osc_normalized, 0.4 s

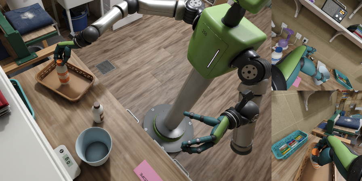R 788 -294 190, 57 34 -75, 52 -86 0, 22, tips 15 27 124, 21 64 125, 4 65 126, -12 57 122, -28 59 109. L 495 316 377, 76 -60 -27, -64 -76 -13, 96, tips 15 12 123, 21 -106 124, 4 -106 125, -13 -107 122, -28 -104 102. Camera 785 410 913, -32 -45 -83, -89 45 10

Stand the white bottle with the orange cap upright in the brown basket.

[0.001, 0.000, -0.133, -0.018, 0.043, 0.000, 0.84, 0.000, 0.000, 0.000, 0.000, 0.000, 0.000, 0.000, 0.000, 0.000, 0.000, 0.000, 0.000, 0.000, 0.000, 0.000, 0.000, 0.000, 0.000, 0.000, 0.000, 0.000, -1.00, 0.000, 0.000, 0.000, 0.000, 0.000, 0.000, 0.000, 0.000, 0.000, 0.000, 0.000, 0.000, 0.000, 0.000, 0.000]
